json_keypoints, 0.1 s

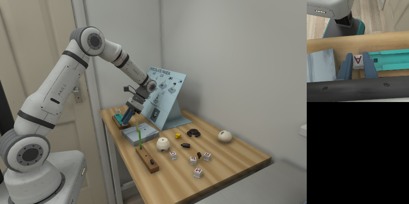R 347 323 45, -62 -21 -75, -31 95 -1, 19. Camera 408 -517 430, 11 94 -33, 99 -13 -5
{"arm": {"points": [422.2, 348.9, 135.4, 353.3, 304.8, 45.5, 341.1, 341.9, 45.1]}}

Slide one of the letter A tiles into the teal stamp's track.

{"arm": {"points": [419.3, 358.2, 135.1, 347.4, 323.3, 45.2, 341.1, 342.3, 45.0]}}
